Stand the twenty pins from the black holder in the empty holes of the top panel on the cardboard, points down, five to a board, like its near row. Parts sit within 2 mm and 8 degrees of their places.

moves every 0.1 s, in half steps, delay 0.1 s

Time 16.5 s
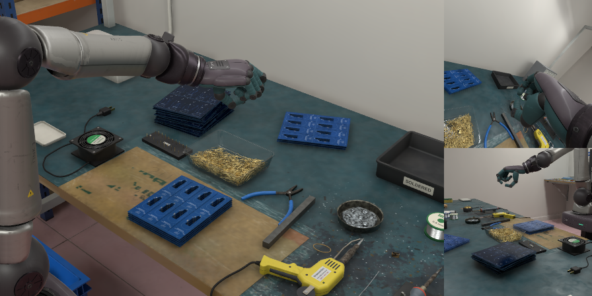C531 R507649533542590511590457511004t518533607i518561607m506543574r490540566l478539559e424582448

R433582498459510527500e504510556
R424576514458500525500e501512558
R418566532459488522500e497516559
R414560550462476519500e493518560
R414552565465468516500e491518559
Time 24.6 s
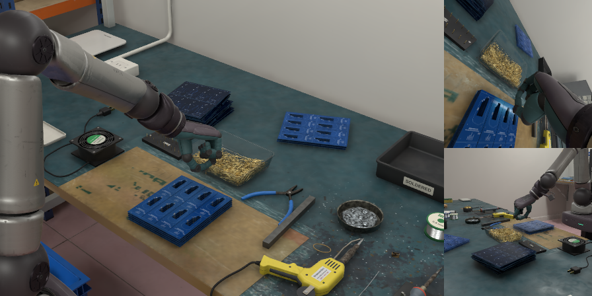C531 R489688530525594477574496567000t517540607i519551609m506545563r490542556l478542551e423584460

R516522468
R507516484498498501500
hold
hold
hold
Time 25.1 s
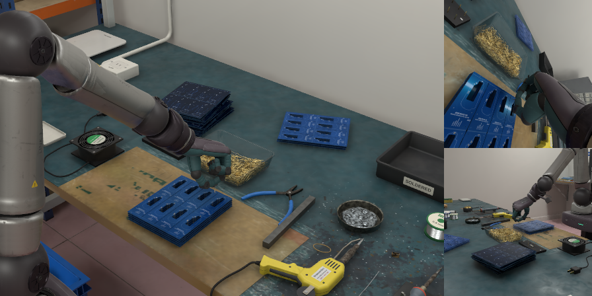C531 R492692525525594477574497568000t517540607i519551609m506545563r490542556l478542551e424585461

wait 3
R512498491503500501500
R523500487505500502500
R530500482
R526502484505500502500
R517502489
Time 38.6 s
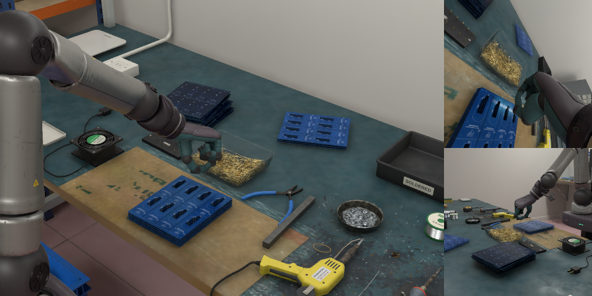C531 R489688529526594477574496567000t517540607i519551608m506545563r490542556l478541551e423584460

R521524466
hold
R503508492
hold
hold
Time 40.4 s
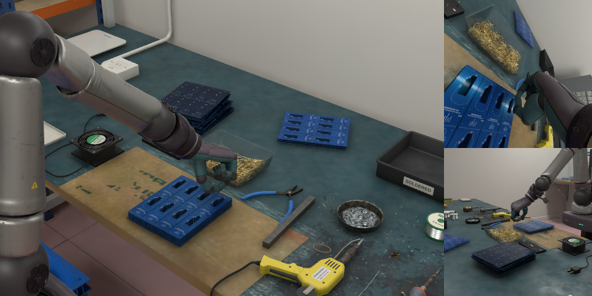C531 R495693522524594477574497567000t517540607i519551608m506545563r490542556l478541551e425585460

hold
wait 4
R499500498
hold
hold
hold
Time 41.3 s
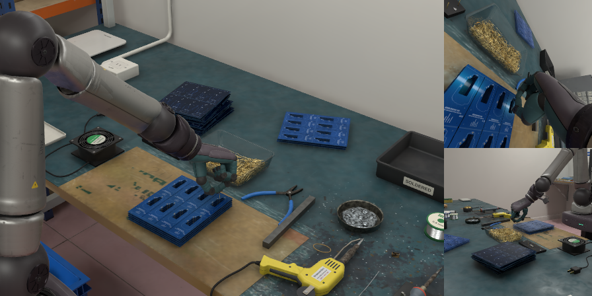C531 R494694522524594477574497567000t517540607i519551608m506545563r490542556l478541551e425585461

hold
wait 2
R499500498
R499502498
R499504498
R499504496
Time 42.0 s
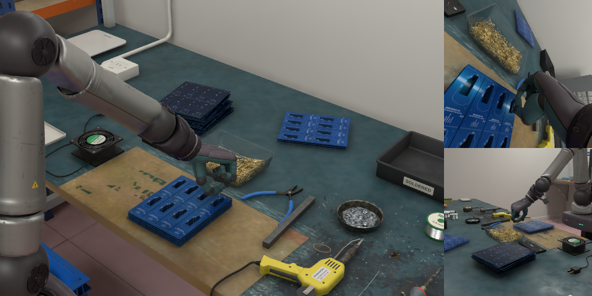C531 R494694522524594477574497567000t517540607i519551608m506545563r490542556l478541551e425585461

R499504496
hold
hold
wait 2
Rt503512493i502488492
Rt500499500i500499500
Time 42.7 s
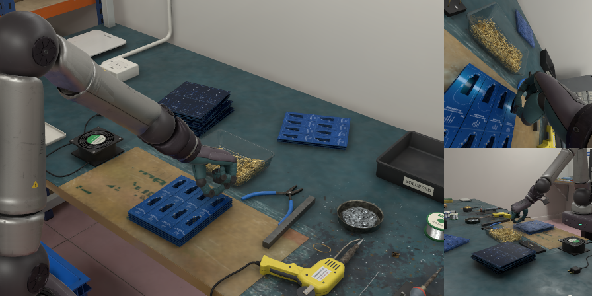C531 R494695522524594477574497567000t517540607i520551608m506545563r490542556l478541551e425585461

Rt500498500i500502500
Rt500496500i499504501
Rt500491501i498511500m500499505r500498503l501498502
Rt501495500m500498507r500499506l501498505
Ri499506499m500498508r500499505l501498505
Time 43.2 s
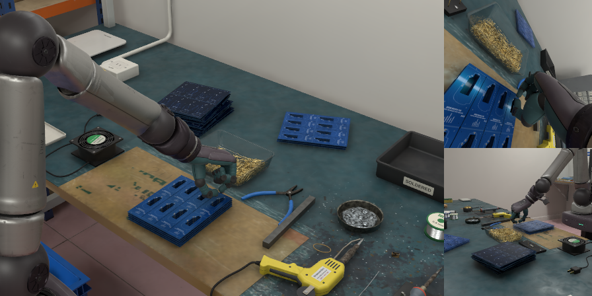C531 R494695522524594477574497567004t517533607i518560609m507543567r490540559l478540553e425585461

Rm500500506
R501500497m500500502r500500502l500500502
Ri500499500m500500502r500500502l500500502
R501498497m500501502
R499490498m500501502r500500502l501500502
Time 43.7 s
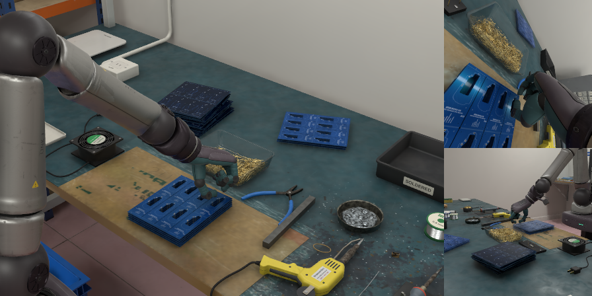C531 R494695522524594477574497567004t518533607i518561608m507543573r490540563l478539558e425585461

R497482503r500500502
R493474509r500500502
R484470525l500500501
R474468544
R461470566
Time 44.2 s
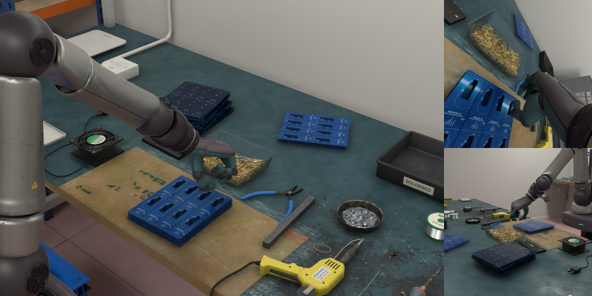C531 R492690526524594477574497567004t518533607i518561608m507544574r490540566l479539560e424584460

R450474588499502498500
R443478601501502497500
R438484607501502497500
R437488608
R437492608501502497500
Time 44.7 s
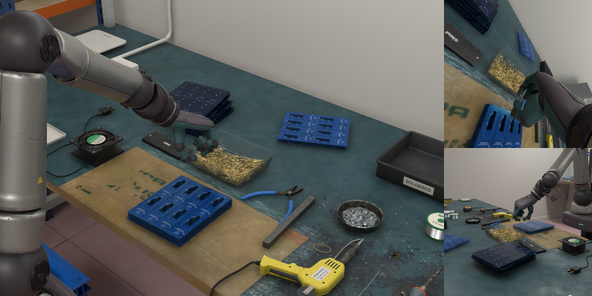C531 R480686547525594477575496566004t518533607i518561608m507544574r490540566l478539560e423588469

R437496608
R438500607
R438504607502502499500e497544576
R438510607e495550577
R438516607503502497500e490558581
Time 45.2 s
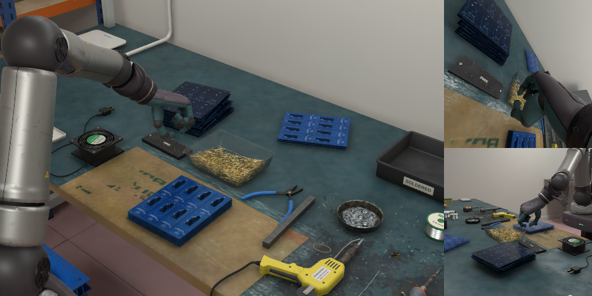C531 R467686571525594477576495565004t518533607i518561608m507544574r490540566l478539560e422596485

R441524604
R446530594
R456538575
R471540552
R483536528502500499500
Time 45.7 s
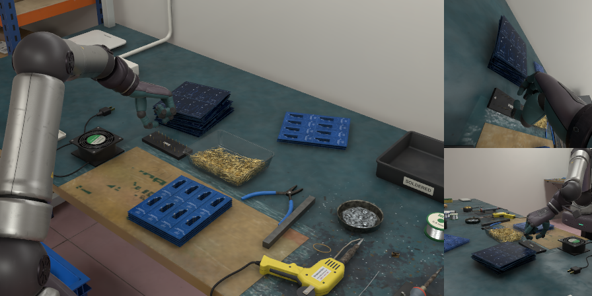C531 R456693591527594478576494565004t518533607i518561608m507544574r490540566l478539560e419610501

R494528511
R499520503
R500514500
hold
hold
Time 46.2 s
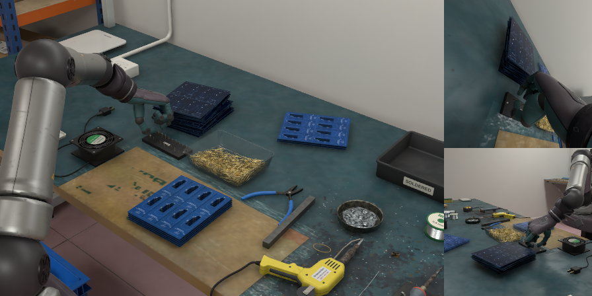C531 R455698593527594478576493565004t518533607i518561608m507544574r490540566l478539560e418613503

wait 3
Rt500504500i501495500
hold
Rt500504500i501494500
Ri501494500
hold
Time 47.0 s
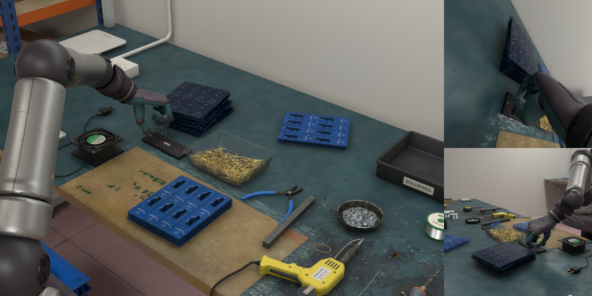C531 R455698593527594478576493565000t518537607i519555608m507544574r490540566l478539560e418613503

Rt500502499i500497499
Rt500503500
Rt500504500
Rt500504500
Rt500501499i500498499
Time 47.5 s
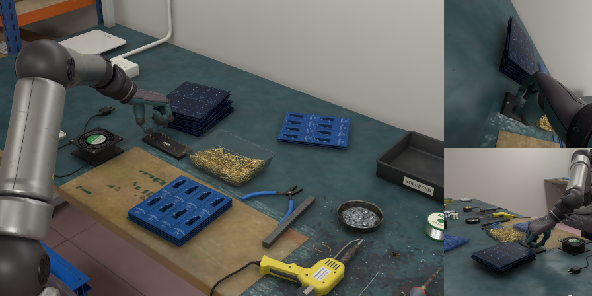C531 R455698593527594478576493565000t518540607i519552608m507544574r490540566l478539560e418613503

Rt500505496i501493496m500500498r500500498l501500498
Rt502513491i503486491m500500497r500500497l501500497
Rt504521484i505480484m500500497
Rm500500497r500500497l501500497
Rt504522484i505480483m500500497r500500497
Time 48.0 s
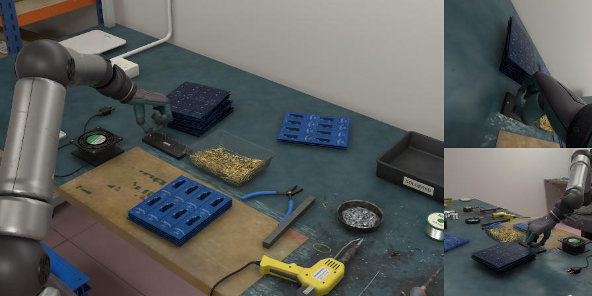C531 R455698593527594478576493565000t518540607i519551608m507544571r490540562l479539556e418613503

Rm500500497l501501498
Rt504522483m500500497r500501497l500500498
Rm500500497l500500498
hold
Rm500500497r500501498l500501498
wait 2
R499494498m500501498r500501498l500501499
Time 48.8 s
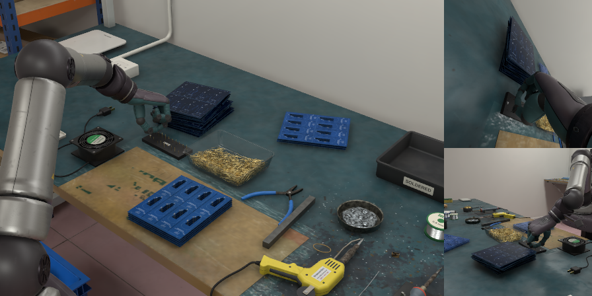C531 R455698593527594478576493565000t518540607i519551608m507544564r490542557l478540552e418613503

R499492498
R499490498
hold
R501496497
hold
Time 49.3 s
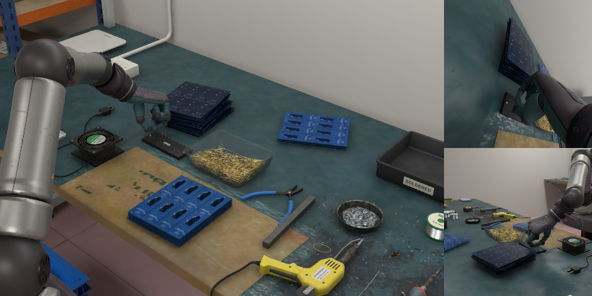C531 R455697593527594478576493565000t518540607i519551608m507545562r490542556l478541551e418612503

hold
R501492497
R500486496
R503476490
R509468479
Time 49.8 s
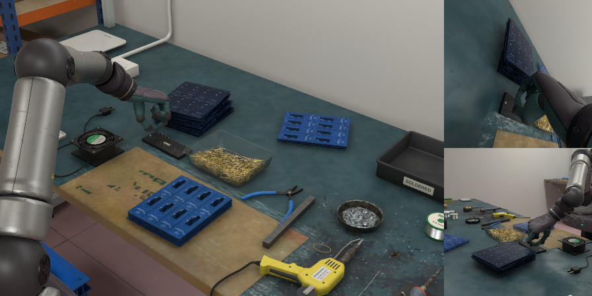C531 R455696592527594478576493565000t518540607i519551608m507545562r490542556l478541551e418611502

R521464460
R534462438
R548464413498498501500
R558468394
R562476382
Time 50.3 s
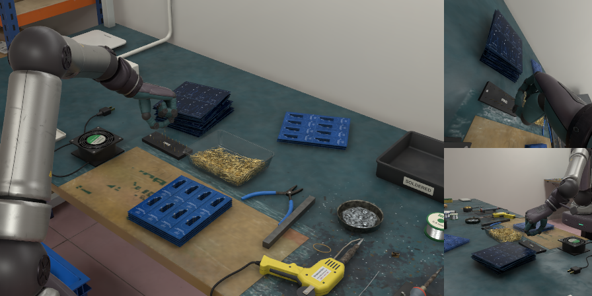C531 R463688579527594478575494565000t518540607i519551608m507545562r490542556l478541551e420600491

R565482379499498503500
R565486379
R567490378
R565494379498498501500
R567500378
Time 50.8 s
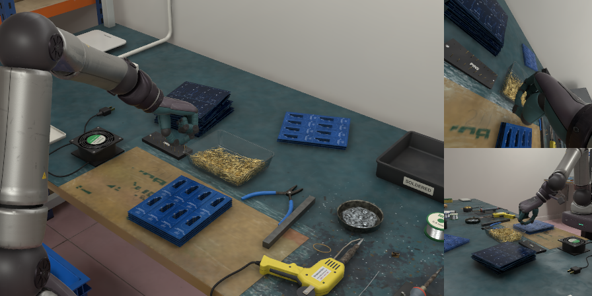C531 R477686553526594478575495566000t518540607i519551608m507545562r490542556l478541551e422589473

R565504381498498501500
R562510384
R555516397499498503500
R545522416
R532524443
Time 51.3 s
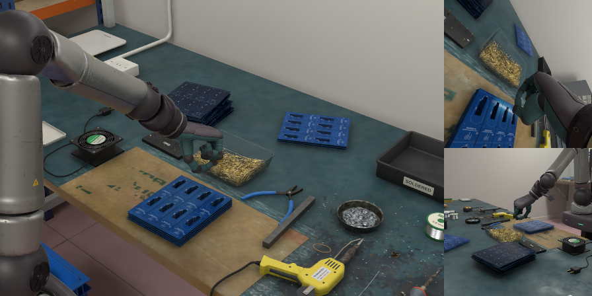C531 R490688529525594477574496567000t518540607i519551608m507545562r490542556l478541551e423584461

R517522466
R506516483
hold
hold
hold
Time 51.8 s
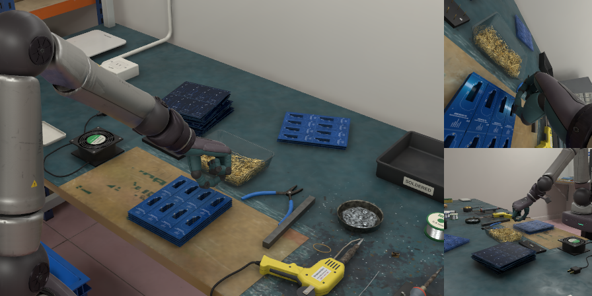C531 R492692525525594477574496567000t518540607i519551608m507545562r490542556l478541551e423585461

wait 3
R503498490501500502500
R506500483501500504500
R508500477504500505500
R509502479
R507502484
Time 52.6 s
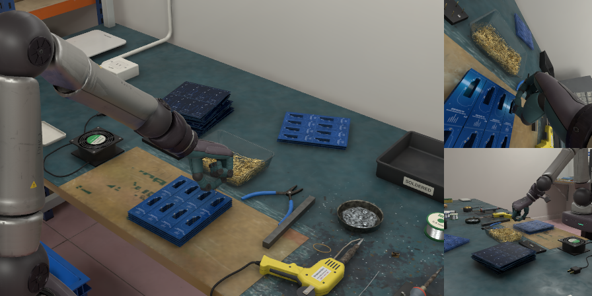C531 R493692522523595479574497567000t518540607i519551608m507545562r490542556l478541551e423584459

R503504490501500502500
hold
R500504496
R499504498
R499504498
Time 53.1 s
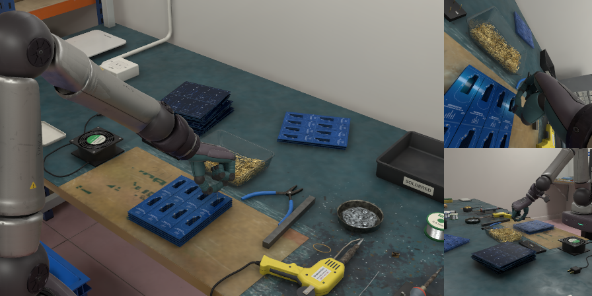C531 R493693521522595479574498567000t518540607i519551608m507545562r490542556l478541551e424584459

hold
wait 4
R501500497
hold
hold
R499500498
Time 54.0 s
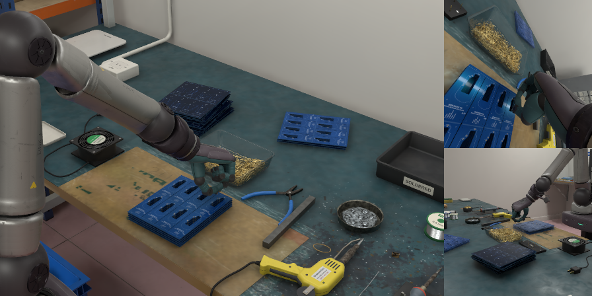C531 R493694521523595479574498567000t518540607i519551608m507545562r490542556l478541551e424584460

hold
hold
hold
hold
R501500497
R501504497
